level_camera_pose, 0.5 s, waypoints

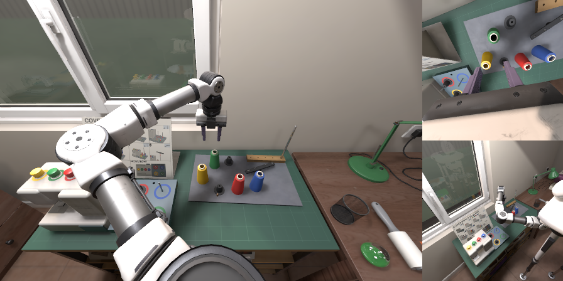R 2 413 478, 0 100 -1, 100 0 -5, 49. Base. Head 0 42. Camera 659, 0 67 74, 100 0 0
R500603369500600499600500495049 B500500500 E500500

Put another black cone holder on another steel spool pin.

R520622384500600500594500465049
